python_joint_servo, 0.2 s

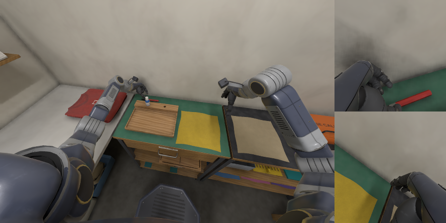R joints 43 70 -59 105 47 -97 41, 527 -194 220, 0 0 -100, 100 0 0, 96, tips 15 -12 123, 21 106 124, 4 106 125, -13 107 122, -28 104 102. L joints 34 61 -45 38 72 -56 -7, 701 286 52, 1 -50 -87, -100 -4 1, 21, tips 15 -22 124, 15 -72 125, 6 -44 74, -10 -40 66, -22 -39 60. Torso joints 551. Base. Camera 110 15 608, 63 12 -77, 18 -98 0
right.servo_j([0.755, 1.215, -1.026, 1.825, 0.818, -1.701, 0.708])
right.gripper.move(0.096)
right.move_thumb(0.015, -0.012, 0.123)
right.move_index(0.021, 0.106, 0.124)
right.move_middle(0.004, 0.106, 0.125)
right.move_ring(-0.013, 0.107, 0.122)
right.move_little(-0.028, 0.104, 0.102)
left.servo_j([0.599, 1.063, -0.790, 0.660, 1.260, -0.983, -0.118])
left.gripper.move(0.021)
left.move_thumb(0.015, -0.022, 0.124)
left.move_index(0.015, -0.072, 0.125)
left.move_middle(0.006, -0.044, 0.074)
left.move_ring(-0.010, -0.040, 0.066)
left.move_little(-0.022, -0.039, 0.060)
torso.move(0.551)
base.move(0.000, 0.000, 0.000)

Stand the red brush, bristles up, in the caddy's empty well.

left.servo_j([0.581, 1.040, -0.829, 0.640, 1.288, -0.928, -0.127])
left.move_thumb(0.015, -0.022, 0.125)
left.move_index(0.015, -0.072, 0.126)
left.move_ring(-0.011, -0.040, 0.066)
left.move_little(-0.021, -0.039, 0.060)
